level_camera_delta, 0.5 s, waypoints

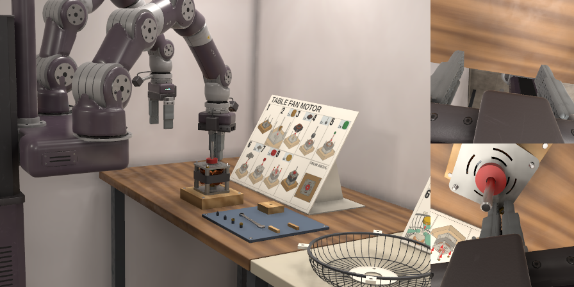R 11 381 1857, 1 100 0, -93 1 36, 7. L -161 321 2059, 0 100 0, 49 0 -87, 94. Base. Camera 493, 0 18 98, 100 -2 0

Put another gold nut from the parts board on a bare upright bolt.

R500500501500450500515 L500500500500500501500 B500501500
